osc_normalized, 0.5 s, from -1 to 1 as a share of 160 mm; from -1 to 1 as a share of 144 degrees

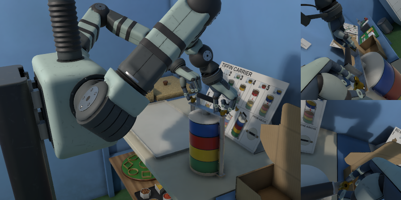R 496 -54 254, -3 24 -97, 74 -65 -18, 9, tips 12 24 104, 13 54 106, 5 37 62, -8 34 55. L 479 98 254, 4 -23 -97, -36 90 -23, 10, tips 14 -23 105, 12 -56 105, 6 -36 63, -8 -34 55. Base. Camera -81 -778 654, 38 85 -36, 90 -43 -6

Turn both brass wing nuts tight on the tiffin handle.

[0.012, -0.003, 0.054, -0.002, 0.020, -0.083, 0.79, 0.000, 0.000, 0.000, 0.000, 0.000, 0.000, 0.000, 0.000, 0.000, 0.000, 0.000, 0.000, 0.005, -0.001, 0.056, 0.004, -0.035, -0.153, 0.80, -0.008, 0.000, -0.003, 0.002, 0.013, 0.003, 0.000, 0.000, 0.000, 0.000, 0.000, 0.000, 0.000, 0.000, 0.000]
